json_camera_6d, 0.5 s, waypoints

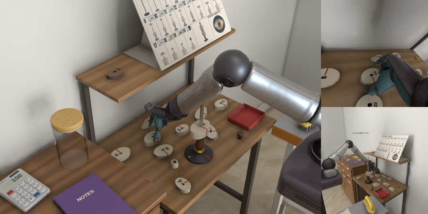R -29 95 1576, -30 80 52, -21 -58 78, 53, tips 15 0 124, 15 93 125, 6 44 74, -10 40 66, -21 39 60. Base. Camera 1070, 0 -80 -60
{"arm": {"position": [-0.029, 0.095, 1.576], "rotation": [-0.931, -0.123, -0.345, -0.213, -0.584, 0.783], "gripper": 0.053, "thumb": [0.015, 0.000, 0.124], "index": [0.015, 0.093, 0.125], "middle": [0.006, 0.044, 0.074], "ring": [-0.010, 0.040, 0.066], "little": [-0.021, 0.039, 0.060]}, "base": [0.000, 0.000, 0.000]}

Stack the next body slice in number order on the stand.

{"arm": {"position": [-0.031, 0.118, 1.604], "rotation": [-0.931, -0.124, -0.344, -0.212, -0.584, 0.784], "gripper": 0.053, "thumb": [0.015, -0.001, 0.124], "index": [0.015, 0.094, 0.125], "middle": [0.006, 0.043, 0.074], "ring": [-0.010, 0.040, 0.066], "little": [-0.021, 0.039, 0.060]}, "base": [0.000, 0.000, 0.000]}
